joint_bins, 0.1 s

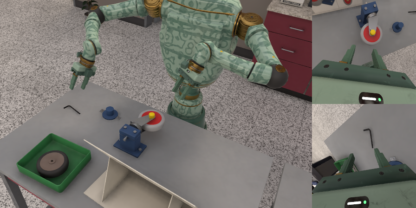R joints 54 68 -63 107 74 -87 -7, 494 -420 143, 41 -21 -89, -86 23 -45, 60. L joints 78 39 -79 131 86 -97 -95, 409 67 236, 41 -29 -87, -58 -81 0, 50. Torso joints 415. Base. Camera 1335 371 966, -71 -31 -64, -44 89 6

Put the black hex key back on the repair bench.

done
